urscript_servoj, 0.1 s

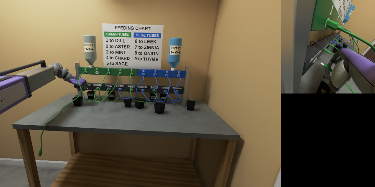R joints -29 95 224 -48 -80 99, 802 246 105, 36 0 -93, 45 -88 17, 0, tips 19 36 105, 19 57 103, 7 32 70, -8 29 64, -17 28 62. Torso joints 570. Base. Camera 27 -548 402, 88 39 -28, 42 -91 3
servoj([-0.4975, 1.6556, 0.224, -0.8338, -1.3880, 1.7245])
rq_move(255)
set_thumb([0.019, 0.036, 0.105])
set_index([0.019, 0.057, 0.103])
set_middle([0.007, 0.032, 0.070])
set_ring([-0.008, 0.029, 0.064])
set_little([-0.017, 0.028, 0.062])
set_torso([0.570])
set_base([0.000, 0.000, 0.0000])

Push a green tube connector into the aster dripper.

set_thumb([0.020, 0.055, 0.090])
set_index([0.023, 0.040, 0.090])
set_ring([-0.008, 0.028, 0.063])
set_little([-0.015, 0.029, 0.064])
